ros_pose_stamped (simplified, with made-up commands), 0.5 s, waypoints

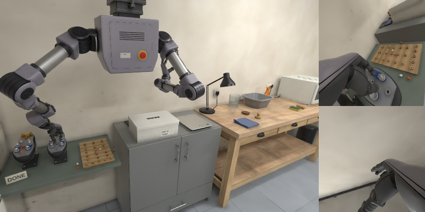R 237 -423 664, 2 -73 68, 82 40 41, 96, tips 15 -12 123, 26 105 124, 5 106 125, -16 106 122, -40 102 103. L 191 403 210, -1 0 -100, -82 57 1, 12, tips 15 -28 125, 22 -65 126, 5 -44 74, -11 -40 66, -27 -38 59. Base. Camera -971 302 813, 83 -43 -34, -45 -89 3
right_pose: {position: {x: 0.2367, y: -0.4228, z: 0.6642}, orientation: {x: 0.349, y: 0.191, z: -0.420, w: 0.816}}
right_gripper: {position: 0.0960}
right_thumb: {thumb_x: 0.0150, thumb_y: -0.0121, thumb_z: 0.1231}
right_index: {index_x: 0.0259, index_y: 0.1054, index_z: 0.1244}
right_middle: {middle_x: 0.0050, middle_y: 0.1063, middle_z: 0.1253}
right_ring: {ring_x: -0.0161, ring_y: 0.1062, ring_z: 0.1217}
right_little: {little_x: -0.0397, little_y: 0.1020, little_z: 0.1032}
left_pose: {position: {x: 0.1915, y: 0.4035, z: 0.2099}, orientation: {x: 0.461, y: -0.887, z: -0.004, w: 0.006}}
left_gripper: {position: 0.0116}
left_thumb: {thumb_x: 0.0146, thumb_y: -0.0276, thumb_z: 0.1246}
left_index: {index_x: 0.0220, index_y: -0.0647, index_z: 0.1259}
left_middle: {middle_x: 0.0050, middle_y: -0.0438, middle_z: 0.0738}
left_ring: {ring_x: -0.0113, ring_y: -0.0404, ring_z: 0.0658}
left_little: {little_x: -0.0271, little_y: -0.0378, little_z: 0.0591}
base: {forward: 0.0000, left: 0.0000, turn_left: 0.000}

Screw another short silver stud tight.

right_pose: {position: {x: 0.2366, y: -0.4229, z: 0.6643}, orientation: {x: 0.349, y: 0.191, z: -0.420, w: 0.816}}
left_pose: {position: {x: 0.1900, y: 0.4180, z: 0.2114}, orientation: {x: 0.747, y: -0.664, z: 0.000, w: 0.001}}
left_gripper: {position: 0.0119}
left_thumb: {thumb_x: 0.0147, thumb_y: -0.0277, thumb_z: 0.1247}
left_index: {index_x: 0.0225, index_y: -0.0648, index_z: 0.1259}
left_middle: {middle_x: 0.0050, middle_y: -0.0438, middle_z: 0.0740}
left_ring: {ring_x: -0.0114, ring_y: -0.0403, ring_z: 0.0652}
left_little: {little_x: -0.0272, little_y: -0.0378, little_z: 0.0592}
base: {forward: 0.0000, left: -0.0001, turn_left: 0.000}
